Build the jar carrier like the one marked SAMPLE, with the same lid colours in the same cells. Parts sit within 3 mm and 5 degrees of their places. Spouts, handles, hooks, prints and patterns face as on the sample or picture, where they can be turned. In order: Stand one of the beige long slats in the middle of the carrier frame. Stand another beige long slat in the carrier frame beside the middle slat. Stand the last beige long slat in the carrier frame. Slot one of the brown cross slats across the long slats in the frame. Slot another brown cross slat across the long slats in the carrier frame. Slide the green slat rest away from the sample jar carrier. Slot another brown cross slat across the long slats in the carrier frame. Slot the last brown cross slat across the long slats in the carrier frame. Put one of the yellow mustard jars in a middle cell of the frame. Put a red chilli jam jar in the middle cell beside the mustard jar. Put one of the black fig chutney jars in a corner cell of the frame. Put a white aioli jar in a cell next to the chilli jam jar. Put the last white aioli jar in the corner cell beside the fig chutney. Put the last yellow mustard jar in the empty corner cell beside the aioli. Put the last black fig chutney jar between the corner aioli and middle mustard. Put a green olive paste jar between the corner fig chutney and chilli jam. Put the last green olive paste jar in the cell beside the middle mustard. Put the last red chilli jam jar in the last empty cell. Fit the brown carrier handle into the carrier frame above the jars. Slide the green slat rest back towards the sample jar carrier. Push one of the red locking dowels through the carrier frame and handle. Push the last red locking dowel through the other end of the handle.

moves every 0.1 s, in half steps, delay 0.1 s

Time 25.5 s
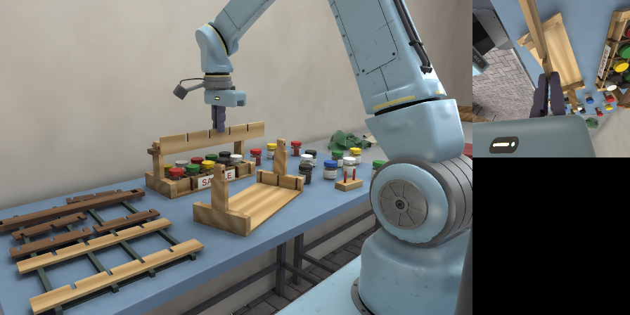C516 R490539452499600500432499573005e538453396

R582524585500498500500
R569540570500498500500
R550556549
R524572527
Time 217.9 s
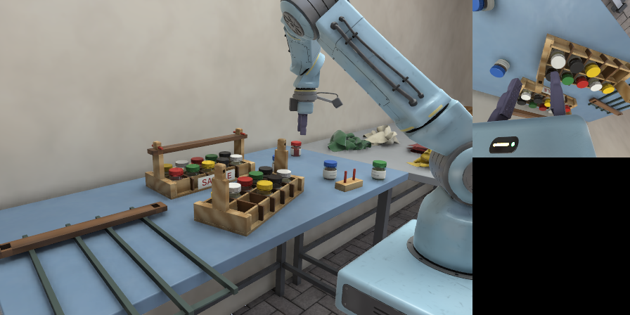C516 R551550498498600500494500400050e535474423

R613512541501522499500
R611516540500522500500
R613520541500522500500
R610524541500522500500e537526580
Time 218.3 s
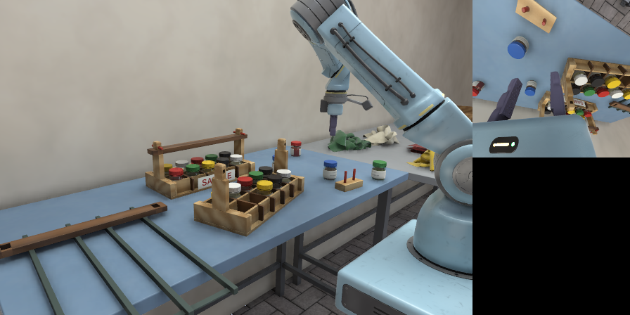C516 R575553508498600500477500403050e542475438

R607526541500522500500
R608532539500524500500
R604538538501522499500
R592544533501518499500
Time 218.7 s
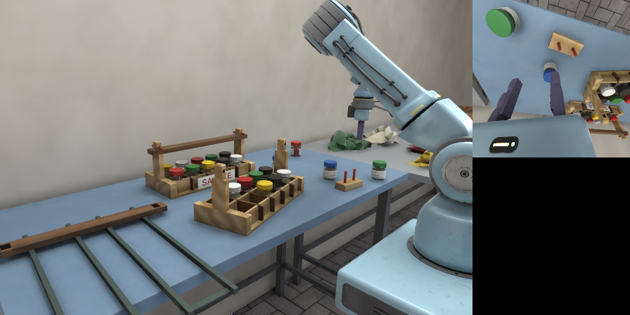C516 R602560518498600500458500409050e556483461

R575546526500514500500
R549542518500510500500
R524534508501506499500
R508520503
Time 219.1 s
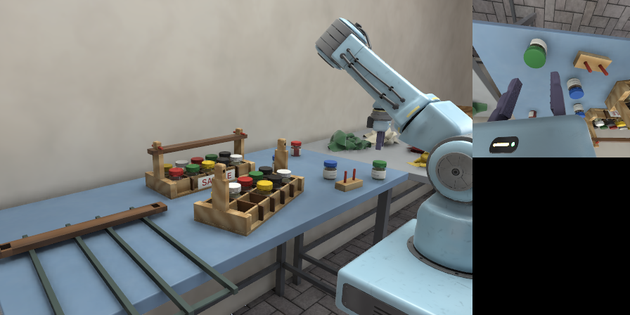C516 R616568523498600501450500413050e563489469

hold
hold
hold
hold
hold
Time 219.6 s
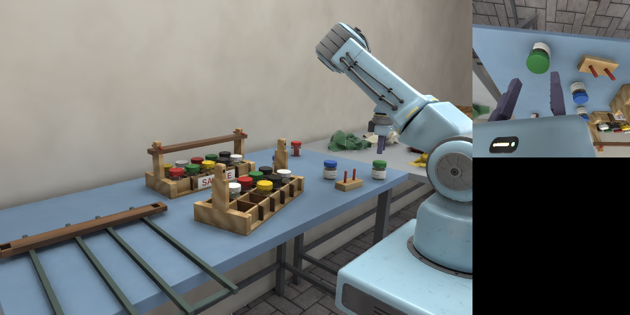C516 R617571523499600501449501414050e563491470

hold
R499500499
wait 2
R501504501
R501522501499500501500
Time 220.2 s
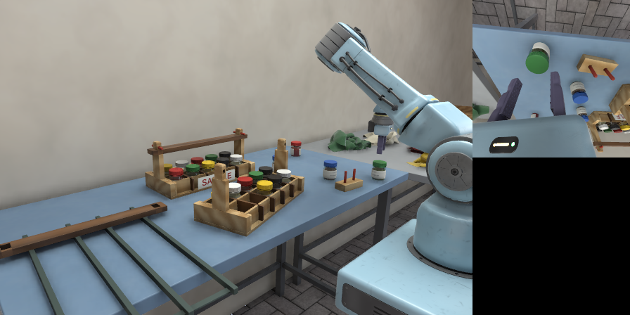C516 R617571523499600501449501414050e563491470

R501544501
R501550501
R500544500
R501530501e497524511
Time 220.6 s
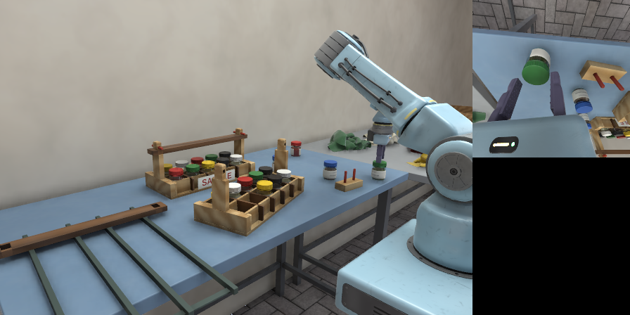C516 R617580524499600500449500414050e563495473

R503522503
R503512503
hold
hold
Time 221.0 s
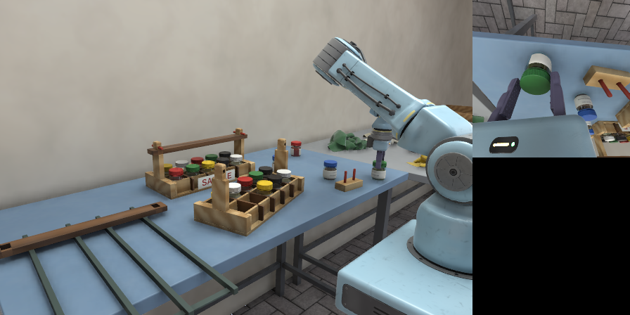C516 R618584524499600501449500414050e563499475

hold
R500500500500500500460
R500500500500500500460
R500500500500500500460
R500500500500500500460
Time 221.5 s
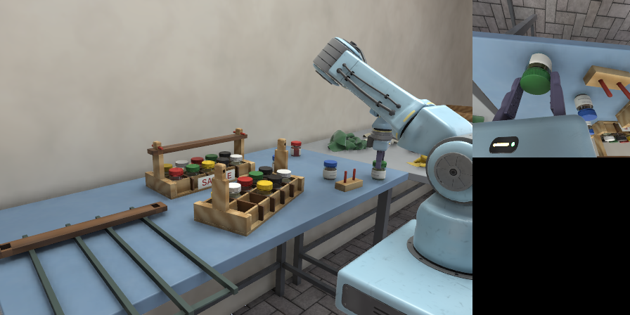C516 R618584524499600501449500414044e563499475

R500500500500500500490
R500500500500500500490
R500486500500500500490
R500464500
R494444497500496500500
